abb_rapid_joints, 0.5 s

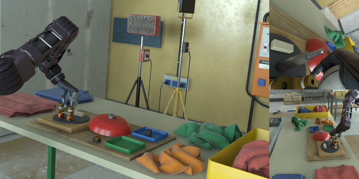R joints 120 -1 -136 93 98 -79 120, 499 -51 100, -18 -19 -97, 70 -71 1, 9, tips 12 24 104, 13 55 105, 6 38 53, -8 35 47, -18 35 43. Torso joints 565. Base. Camera -644 -1062 505, 84 51 -20, 53 -84 7
MoveAbsJ [120.1,-0.5,-136.1,93.3,97.9,-79.3,120.4], vmax, fine, tool0;
g_MoveTo 9.2;
Set_thumb [11.7,24.4,103.9];
Set_index [13.4,54.7,105.2];
Set_middle [5.7,37.8,52.9];
Set_ring [-8.4,35.4,46.9];
Set_little [-18.2,34.8,43.1];
Set_torso [564.9];
Set_base [0.0,0.0,0.0];

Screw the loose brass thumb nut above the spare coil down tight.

MoveAbsJ [120.5,0.2,-135.9,95.1,95.9,-78.0,118.8], vmax, fine, tool0;
g_MoveTo 13.9;
Set_thumb [11.3,20.2,104.0];
Set_index [13.6,58.8,105.2];
Set_ring [-8.5,35.5,46.6];
Set_little [-17.7,34.0,43.8];
Set_base [0.1,0.0,0.0];
